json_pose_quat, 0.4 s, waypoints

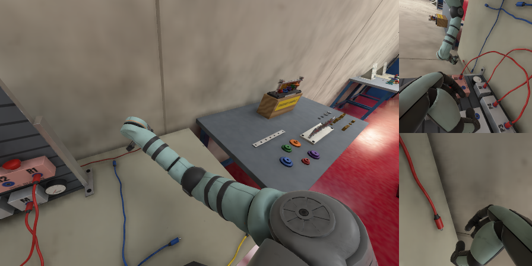R 677 -223 62, -5 -58 -82, 100 -8 -1, 13, tips 14 22 90, 15 57 91, 6 37 62. L 441 340 234, 56 10 -82, -17 99 0, 13, tips 14 -22 90, 14 -58 92, 6 -37 62. Base. Head -38 31. Camera 159 -53 532, 58 -52 -63, -60 -79 11
{"right": {"position": [0.677, -0.223, 0.062], "rotation": [0.205, 0.698, 0.648, -0.225], "gripper": 0.013, "thumb": [0.014, 0.022, 0.090], "index": [0.015, 0.057, 0.091], "middle": [0.006, 0.037, 0.062]}, "left": {"position": [0.441, 0.340, 0.234], "rotation": [0.298, -0.082, 0.951, 0.027], "gripper": 0.013, "thumb": [0.014, -0.022, 0.090], "index": [0.014, -0.058, 0.092], "middle": [0.006, -0.037, 0.062]}, "base": [0.000, 0.000, 0.000], "head": [-0.656, 0.541]}

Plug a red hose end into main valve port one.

{"right": {"position": [0.693, -0.213, 0.031], "rotation": [0.206, 0.696, 0.653, -0.218], "thumb": [0.015, 0.022, 0.090]}, "left": {"thumb": [0.014, -0.023, 0.090], "index": [0.014, -0.057, 0.091]}}
